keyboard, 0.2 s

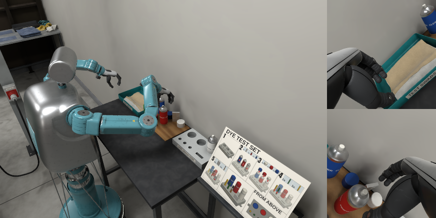R -32 861 1289, 0 100 -1, 82 0 57, 69, tips 15 5 125, 21 89 126, 4 89 126. L -376 847 1526, 12 99 7, -85 14 -52, 33, tips 15 -23 124, 21 -71 125, 4 -71 125. Base. Camera 1038, -2 57 82, 100 4 0

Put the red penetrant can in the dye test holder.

R> a8 f21 w11 q1
